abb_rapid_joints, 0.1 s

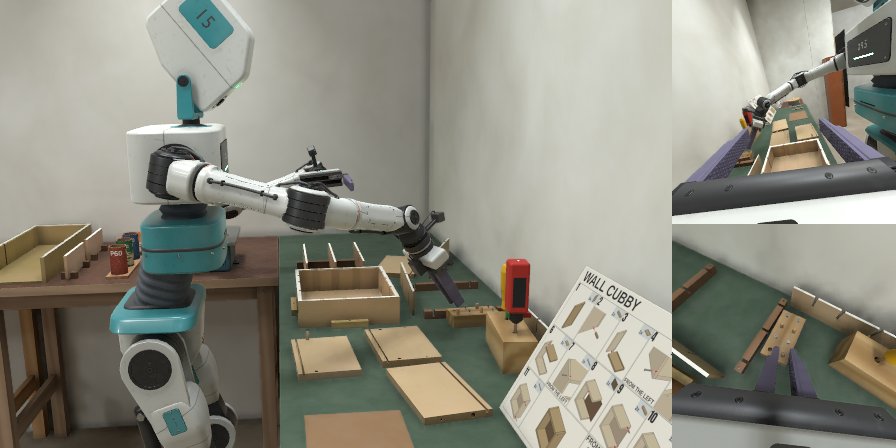R joints 78 27 -93 69 -115 46 31, 695 -131 71, 54 20 -82, 34 -94 0, 18. L joints 12 51 5 96 -44 86 -74, 416 236 299, 7 -99 -7, -99 -7 -8, 128. Torso joints 387. Base. Camera 272 -1668 577, 9 98 -20, 100 -9 -2
T_ROB_R: MoveAbsJ [77.7,27.2,-93.4,68.9,-114.9,46.3,31.3], vmax, fine, tool0;
T_ROB_R: g_MoveTo 18.0;
T_ROB_L: MoveAbsJ [12.4,51.2,5.0,95.8,-43.8,86.1,-74.3], vmax, fine, tool0;
T_ROB_L: g_MoveTo 128.0;
Set_torso [386.8];
Set_base [0.0,0.0,0.0];

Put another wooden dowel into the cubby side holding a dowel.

T_ROB_R: MoveAbsJ [76.5,25.1,-93.3,64.9,-114.5,44.7,29.6], vmax, fine, tool0;
Set_base [-0.2,0.0,0.0];
